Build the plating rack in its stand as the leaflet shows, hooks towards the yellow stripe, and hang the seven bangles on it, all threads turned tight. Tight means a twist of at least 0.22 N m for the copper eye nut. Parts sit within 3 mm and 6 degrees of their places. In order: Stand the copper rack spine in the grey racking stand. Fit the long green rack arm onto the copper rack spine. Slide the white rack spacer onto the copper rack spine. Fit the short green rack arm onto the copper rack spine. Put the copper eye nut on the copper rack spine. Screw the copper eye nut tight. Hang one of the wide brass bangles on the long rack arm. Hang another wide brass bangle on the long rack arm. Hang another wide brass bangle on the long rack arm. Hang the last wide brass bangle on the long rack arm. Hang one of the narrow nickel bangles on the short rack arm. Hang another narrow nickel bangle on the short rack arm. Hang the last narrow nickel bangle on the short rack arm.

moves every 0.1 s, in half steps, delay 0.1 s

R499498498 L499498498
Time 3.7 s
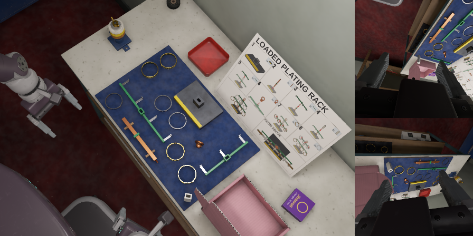C571 R477763270490590542417469546094e446653237 L424766340535590475562498578094e382657322

R499494498 L499494498
R500480500e499482498 L499480498e500482500
R500464500e500464500 L500464500e500464500
R499456498e500456500 L498456501e500456500
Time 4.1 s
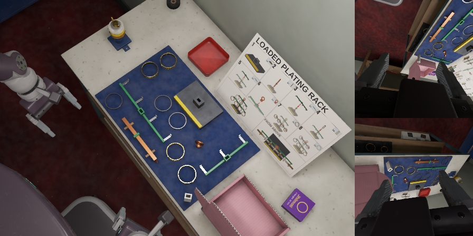C571 R478760270490590542417469546094e446652236 L424763339535590475562498578094e382655321

R497460500e501458502 L497460500e501460502
R497470500e506466501 L499470498e504468505
hold
hold
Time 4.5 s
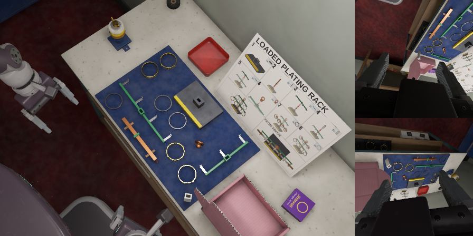C571 R477753270490590542417469546094e446643237 L423756339535590475562498578094e382647322

hold
hold
hold
B502500499
B511498495
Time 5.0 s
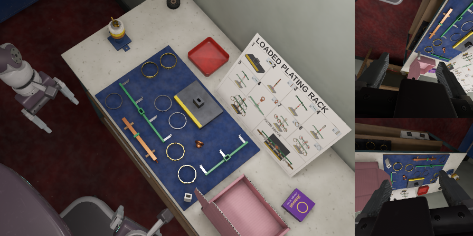C571 R477753270490590542417469546094e446643237 L424756339535590475562498578094e382646322

B525494488
B538490482
R516504508 B549487477
B554486474
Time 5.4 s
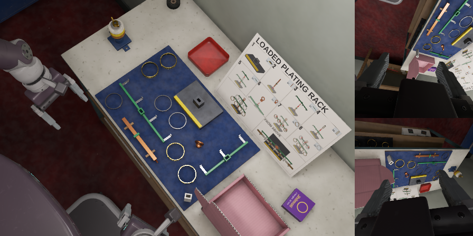C571 R484753272492590542418470549094e454643240 L433756343535590474565497576094e393647328

B554486474
B549488477
B539490482
B525494488
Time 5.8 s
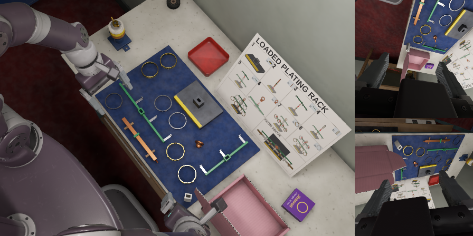C571 R508753278494590542422469555094e473643248 L462757353532590471570498571094e418646339

hold
hold
hold
hold
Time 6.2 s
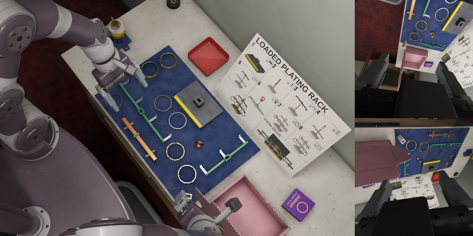C571 R513753279495590543423469556094e477643249 L469756354531590471572498570094e425646342

hold
hold
hold
hold
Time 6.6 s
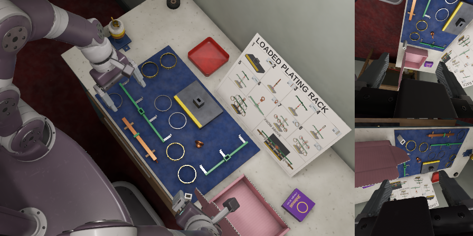C571 R513753279495590543423469556094e478643249 L468756355532590470572498570094e425646342

hold
R483516517503492498460 L489506513508498501460
R474536542508484494460 L486516528520498503460
R464552562512476493460 L482522543528496504460
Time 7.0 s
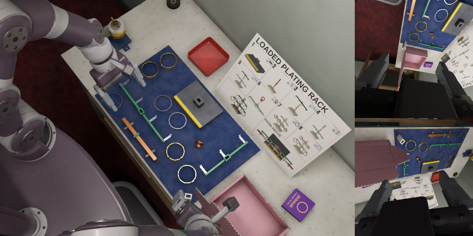C571 R512754280495590543422469554088e479643250 L467757355531591473571496570082e425646342

R456562572514470492471e549542533 L478526551534496505478e498500497
R450568574516468491500 L475528553535494507500
R449568575516468491500e548560554 L474528556538494507500e503502500
R449568575516470491500 L472526556538496507500
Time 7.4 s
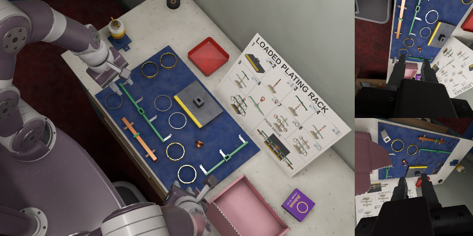C571 R503768295490586549411470534029e488652257 L463762366529596494570483570032e424647342

R450568574516470491500 L470528557536496511500
R447566574517468490500 L470528557533496515500
R446566572517468490500 L468528558533496518500
R447566574518468491500e501580569 L467528557531496522500
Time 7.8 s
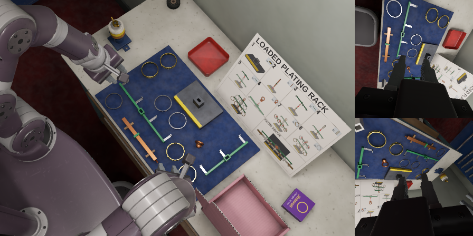C571 R492783311482582555404473509029e493667271 L457769378521596519570471566032e426651344

R447568574517468493500e495582568 L468528554527496527500
R449568575516470491500e485584563 L470528554524498529500
R447568574516468491500 L469526553521498532500
R446568572516468491500 L468524548519498533500
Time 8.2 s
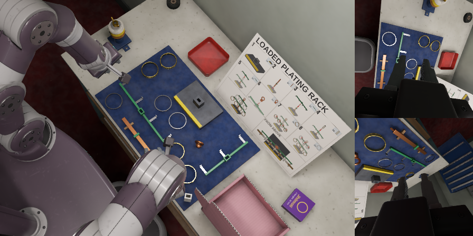C571 R481798327474577558403479484029e492685285 L451775390504592538574472561032e434655352

R447568569517468493500 L469522543516498535500
R447566569517470493500 L470520540513496535500
R447566569516470491500 L470520540513496535500
R448568571516468491500 L471520541513498535500
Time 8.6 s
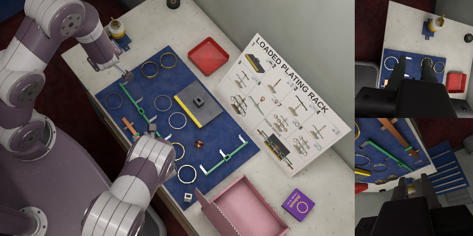C571 R470814342464573559409488460029e487703297 L444780400481586548578484560032e444663360

R450566567516470491500 L471518539512498533500
R461554551512476493500 L479516528510498527500
R472538533509484496500 L485512516509498518500
R486518515506492498500 L492504506504500509500
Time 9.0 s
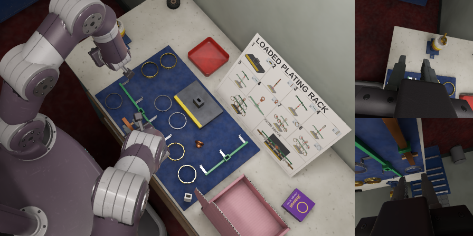C571 R461828357455569557420497440029e482721305 L438784409461575554580498561032e451673367

hold
R499498498502500499500
hold
hold
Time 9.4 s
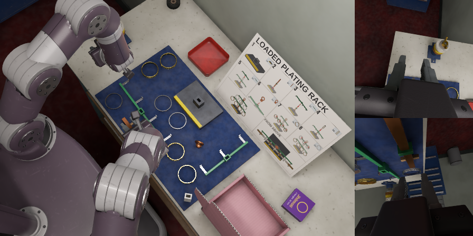C571 R459830359454568557422500437029e481724306 L437785410458572555580500560032e453675368

R500498497
L500498497
L502496496
hold
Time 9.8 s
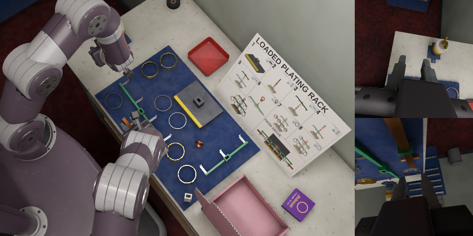C571 R459830359454568557422500437029e481724306 L438785410458572555580500560032e453675368

hold
hold
R504506495499500498497
R508516491497500500500
R507524492497500500500
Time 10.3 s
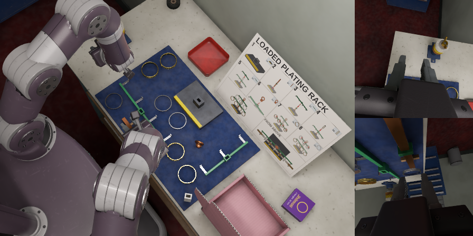C571 R459831359454569557422500437026e481725306 L438785410458572555580500560032e453675368

R504530495
R502530499
R500528497
R500522497
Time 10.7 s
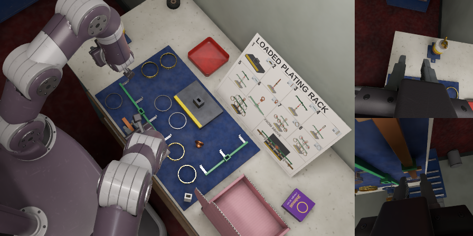C571 R460837358454570555422499437026e482731307 L438785410458572555580500560032e453675368

R500518497
R500510497
hold
hold
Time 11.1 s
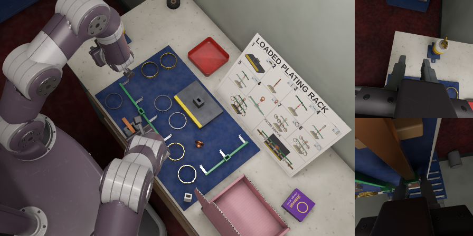C571 R460842358454569556422499437026e482735307 L438785410458572555580500560032e453675368

R500498497500500500474
hold
hold
hold
